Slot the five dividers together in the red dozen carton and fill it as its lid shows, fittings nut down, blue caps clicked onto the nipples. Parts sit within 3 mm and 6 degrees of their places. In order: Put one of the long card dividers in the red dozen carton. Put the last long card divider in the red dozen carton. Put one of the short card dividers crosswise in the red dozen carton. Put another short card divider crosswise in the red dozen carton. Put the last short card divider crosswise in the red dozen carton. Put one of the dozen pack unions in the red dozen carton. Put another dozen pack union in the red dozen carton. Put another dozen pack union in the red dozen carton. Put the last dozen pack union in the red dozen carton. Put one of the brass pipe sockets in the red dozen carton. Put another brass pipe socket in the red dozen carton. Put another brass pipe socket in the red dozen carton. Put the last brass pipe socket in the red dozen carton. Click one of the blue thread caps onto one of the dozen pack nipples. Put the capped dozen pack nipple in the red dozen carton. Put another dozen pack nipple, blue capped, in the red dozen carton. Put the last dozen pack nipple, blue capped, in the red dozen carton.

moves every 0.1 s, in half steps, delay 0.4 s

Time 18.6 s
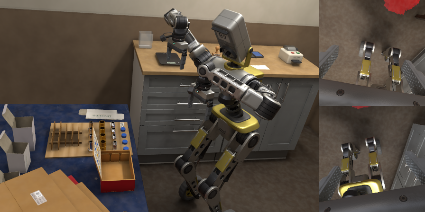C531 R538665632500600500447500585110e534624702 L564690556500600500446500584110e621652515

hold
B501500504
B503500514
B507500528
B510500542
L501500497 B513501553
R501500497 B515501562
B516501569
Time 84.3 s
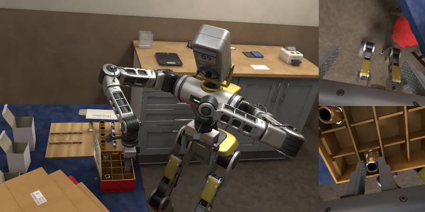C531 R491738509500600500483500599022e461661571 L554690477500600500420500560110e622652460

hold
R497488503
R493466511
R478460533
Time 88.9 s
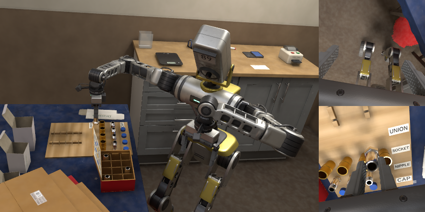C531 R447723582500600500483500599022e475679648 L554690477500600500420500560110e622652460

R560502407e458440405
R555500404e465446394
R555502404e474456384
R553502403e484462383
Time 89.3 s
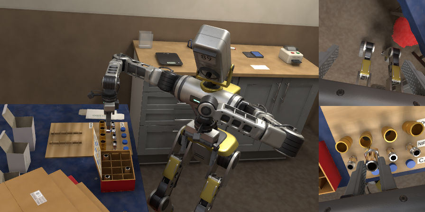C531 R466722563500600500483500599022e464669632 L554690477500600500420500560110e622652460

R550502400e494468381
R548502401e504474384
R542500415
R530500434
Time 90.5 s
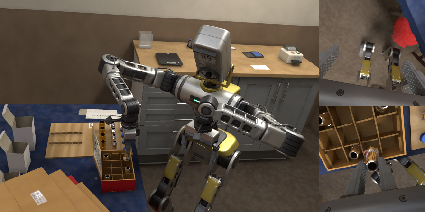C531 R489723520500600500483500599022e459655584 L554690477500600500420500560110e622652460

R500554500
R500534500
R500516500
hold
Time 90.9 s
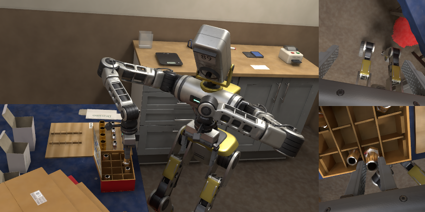C531 R489732520500600500483500599022e458659583 L554690477500600500420500560110e622652460

hold
R498502501500500500510
hold
R500498500
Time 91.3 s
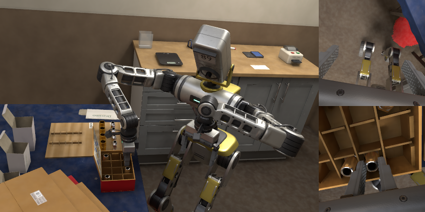C531 R489740520500600500483500599022e458662581 L554690477500600500420500560110e622652460

R500474500e503484501
R497452503e502472512
R483450519500500500492
R465464538500500500508
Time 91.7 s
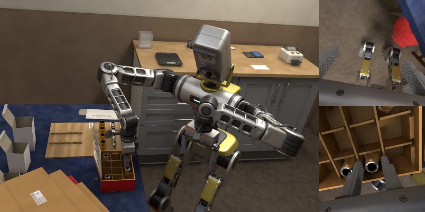C531 R489740520500600500483500599032e458663581 L554690477500600500420500560110e622652460

R445480553
R434494566
R430500571
R430502571
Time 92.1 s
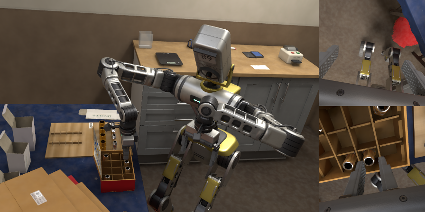C531 R486731522500600500483500599024e458659585 L554690477500600500420500560110e622652460

R430502571
R433504568
R448516552
R468526530
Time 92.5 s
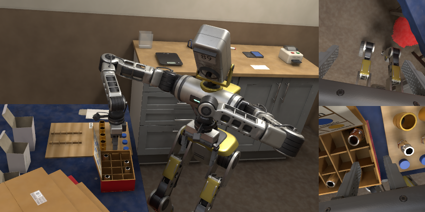C531 R470730539500600499483501599040e457663609 L554690477500600500420500560110e622652460

R486520514
hold
hold
hold
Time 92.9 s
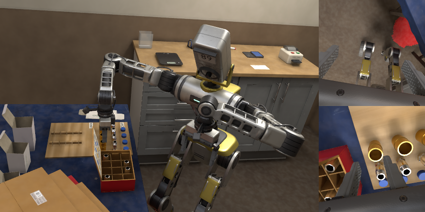C531 R459733550500600499483501599040e459667622 L554690477500600500420500560110e622652460

hold
R500518500e499494492
R502534499
R500526500
R500512500
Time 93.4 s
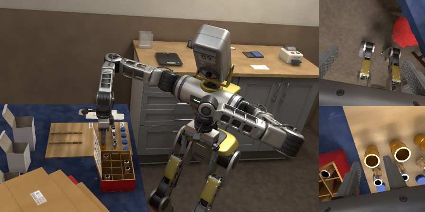C531 R459734551500600500483500599040e460668622 L554690477500600500420500560110e622652460

R500502500
hold
R500500500500500500460
hold
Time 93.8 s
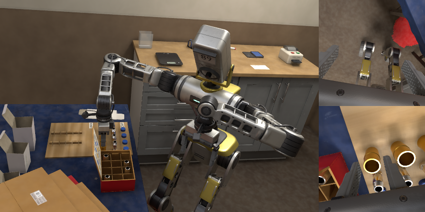C531 R459739551500600500483500599040e459667621 L554690477500600500420500560110e622652460

hold
hold
R500494500
R502470499
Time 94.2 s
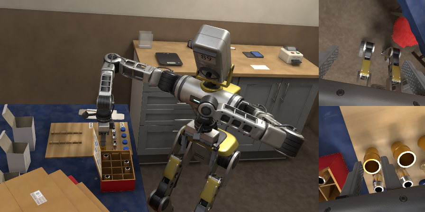C531 R459739551500600500483500599028e459667621 L554690477500600500420500560110e622652460

R504440494
R516424479
R530424460
R543452436
R552484418
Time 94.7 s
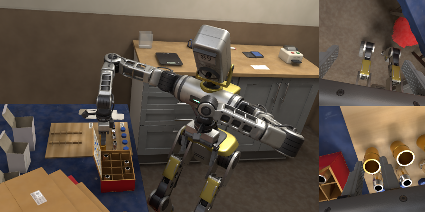C531 R459736551500600500483500599028e459667622 L554690477500600500420500560110e622652460

R552500406e494464394
R546502401
R541502401
R538504404
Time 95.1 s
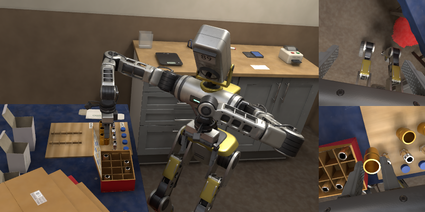C531 R465722542500600500483500599028e458661614 L554690477500600500420500560110e622652460

R530502417
R522500435
R511500464
hold
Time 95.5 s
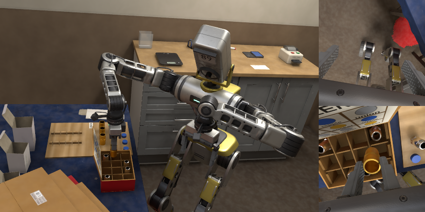C531 R475722521500600500483500599028e458656590 L554690477500600500420500560110e622652460

R500500500
hold
R500504500
R500522500
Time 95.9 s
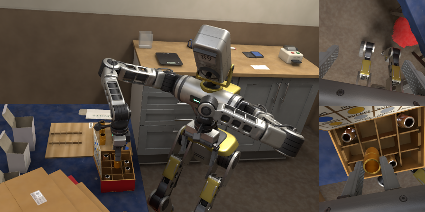C531 R480723507500600500483500599028e461656576 L554690477500600500420500560110e622652460

R499546503
R501564502
R500568500e500524487
R500552500
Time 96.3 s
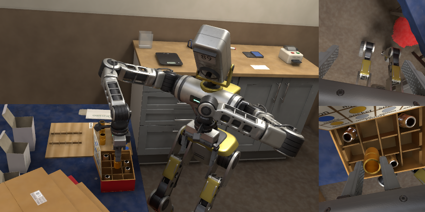C531 R480723507500600500483500599028e461656576 L554690477500600500420500560110e622652460

R500532500
R500514500
R500504500
hold
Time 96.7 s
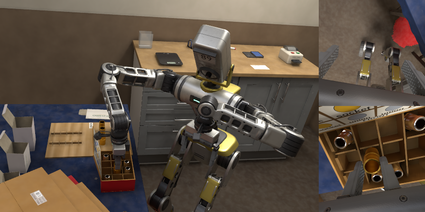C531 R480737507500600500483500599028e460662573 L554690477500600500420500560110e622652460

hold
R500502500500500500510
R500502500500500500503
R500486500
R500456500
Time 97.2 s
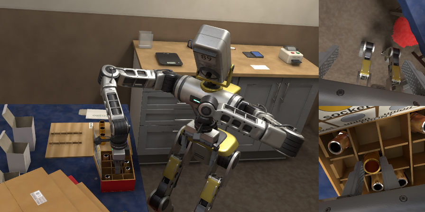C531 R480740507500600500483500599028e460663573 L554690477500600500420500560110e622652460

R494444519
R486458551
R480478581502500499509
R476492600
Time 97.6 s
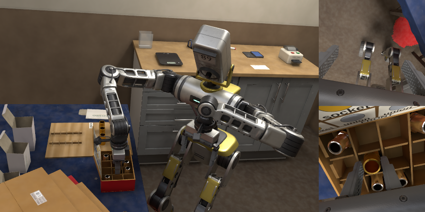C531 R480738507500600500483500599031e460661574 L554690477500600500420500560110e622652460

R472498607e487504615
R469500611
R468500609
R464500608
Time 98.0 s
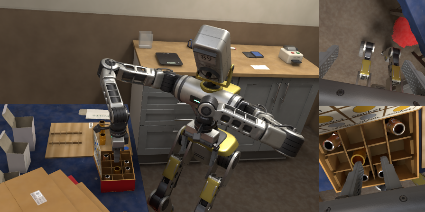C531 R477730520500600500483500599040e457659591 L554690477500600500420500560110e622652460

R455500603
R444502594
R442510576
R451522549
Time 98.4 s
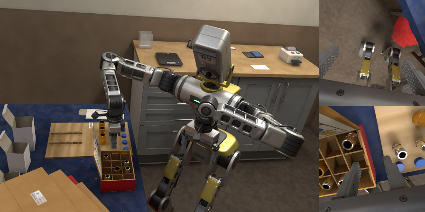C531 R471730541500600500483500599040e457662611 L554690477500600500420500560110e622652460

R467524526
R486514509
R496504501
hold
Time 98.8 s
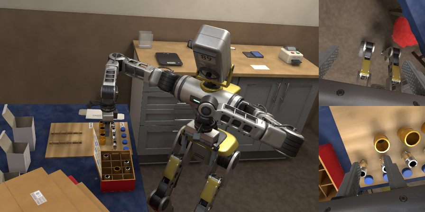C531 R461731561500600500483500599040e464671633 L554690477500600500420500560110e622652460

hold
R500518500
R500534500
R500528500
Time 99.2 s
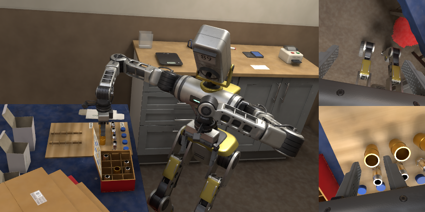C531 R457734564500600500483500599040e465673636 L554690477500600500420500560110e622652460

hold
hold
R500500500498500501460
hold
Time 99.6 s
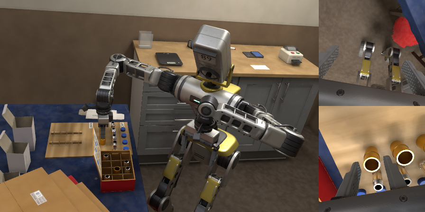C531 R457738565500600501483499599040e465673635 L554690477500600500420500560110e622652460

hold
hold
R499496498
R501468497
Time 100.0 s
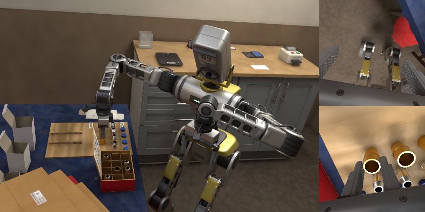C531 R457739565500600500483500599028e465673635 L554690477500600500420500560110e622652460

R506438494
R519422476
R533426455e481464458
R546454431e472452432
R552484412e469448407
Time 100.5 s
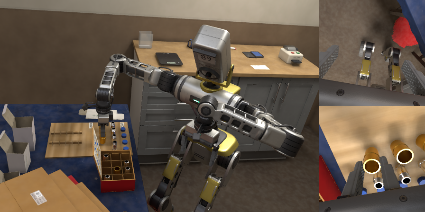C531 R457732564500600500483500599028e465672636 L554690477500600500420500560110e622652460

R550502402e474454390
R545502397e483462385
R542502396e493468384
R538502398
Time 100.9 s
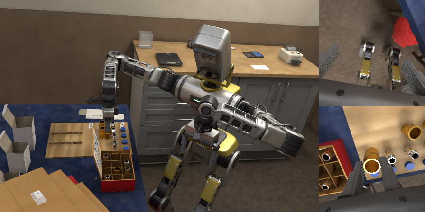C531 R465722552500600500483500599028e461666627 L554690477500600500420500560110e622652460

R530504411
R522502431
R512502462
hold
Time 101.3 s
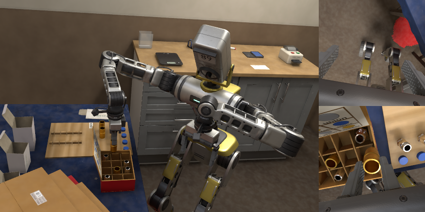C531 R475723527500600501483499599028e457656596 L554690477500600500420500560110e622652460

hold
hold
R500522500
R498546501
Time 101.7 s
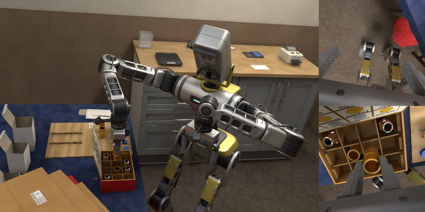C531 R478723518500600500483500599028e458655586 L554690477500600500420500560110e622652460

R498564501
R500568500
R501554502e500516487
R501534502
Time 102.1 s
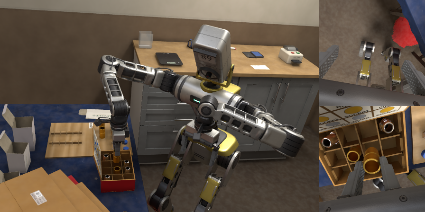C531 R478726518500600500483500599028e458656586 L554690477500600500420500560110e622652460

R500514500
hold
hold
R500502500500502500510
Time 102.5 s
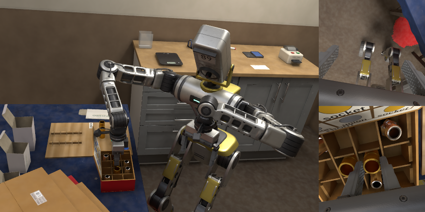C531 R478739518500600500483500599028e458661584 L554690477500600500420500560110e622652460

R500502500500502500503
R500488500
R500460500
R496448514
R492456537
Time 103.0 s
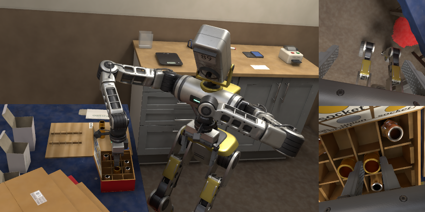C531 R478740518500600500484500599038e458662583 L554690477500600500420500560110e622652460

R485472565500500500509
R479488586
R474498596
R473500598
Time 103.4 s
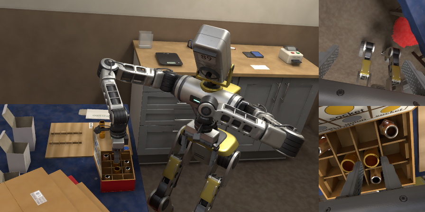C531 R478734519500600500484500599031e458659586 L554690477500600500420500560110e622652460

R473500598502498499500
R473500598
R469502598
R464502595
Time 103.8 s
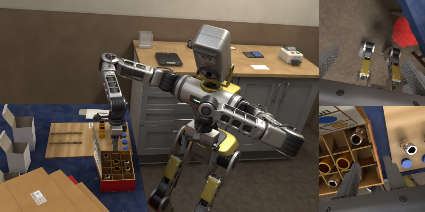C531 R473730536500600499484501599040e457661605 L554690477500600500420500560110e622652460

R457500589
R446500581
R445510562
R459524540e524526526
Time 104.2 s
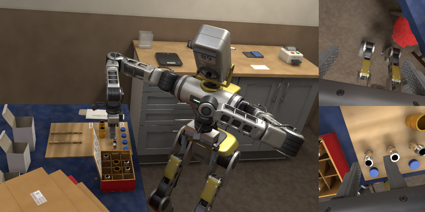C531 R468730558500600500483500599040e463669630 L554690477500600500420500560110e622652460

R476524521e510514511
R490512508
hold
hold
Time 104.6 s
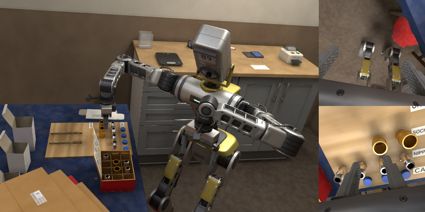C531 R457731575500600500483501599040e473678646 L554690477500600500420500560110e622652460

R499516498
R497532499
R498526501
R500510500
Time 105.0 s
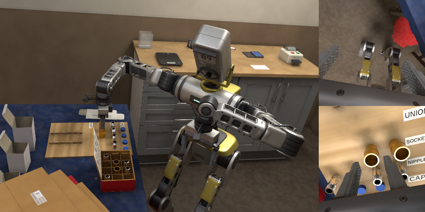C531 R454734578500600500483500599040e474679647 L554690477500600500420500560110e622652460

hold
hold
R500500500500500500460
hold
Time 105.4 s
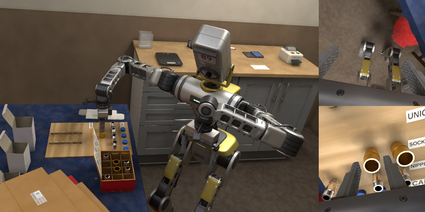C531 R454739578500600500483500599040e474679647 L554690477500600500420500560110e622652460

hold
hold
R500496500
R503468497
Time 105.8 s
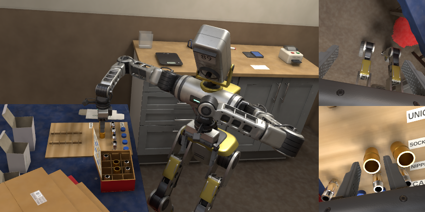C531 R454739578500600500483500599029e474679647 L554690477500600500420500560110e622652460

R507438491
R524426471
R541430447
R556454430
R562480417
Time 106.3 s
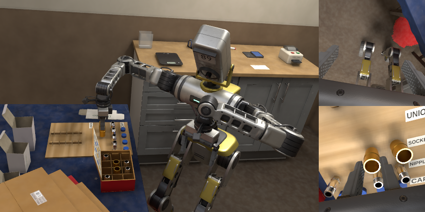C531 R454734578500600500483500599028e474679647 L554690477500600500420500560110e622652460

R559494409e456440412
R555500404e462440397
R550500400e470446385
R547502399e480456382
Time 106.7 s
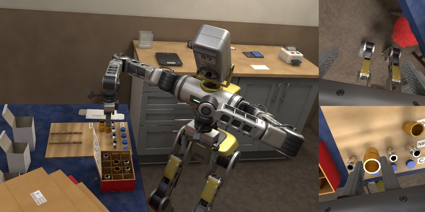C531 R464722565500600501483499599028e468673639 L554690477500600500420500560110e622652460

R543502398e490462383
R542502396e501472381
R539502395e509482382
R539502395e518486388
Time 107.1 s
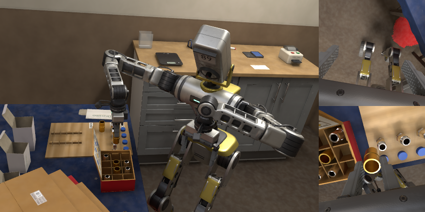C531 R476722541500600501483499599028e458658610 L554690477500600500420500560110e622652460

R537502394e526488393
R536502396
R530502411
R522500431
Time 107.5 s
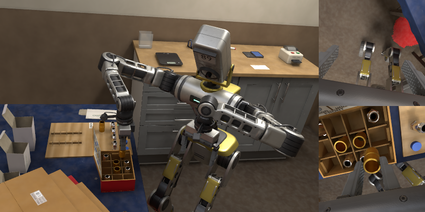C531 R484722522500600501483499599028e458654590 L554690477500600500420500560110e622652460

R510500463
R502500489
R497500499
hold
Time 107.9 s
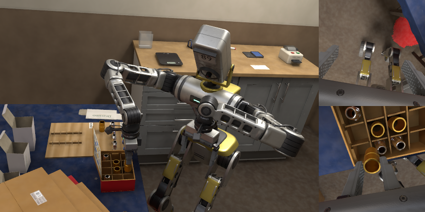C531 R492723501500600501483499599028e464653568 L554690477500600500420500560110e622652460

R498504501
R498522501
R500546500
R500562500
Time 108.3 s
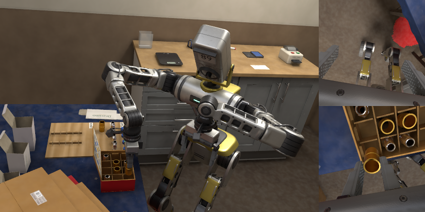C531 R492723498500600500483500599028e466654564 L554690477500600500420500560110e622652460

R500568500
R500554500
R500534500
R500514500
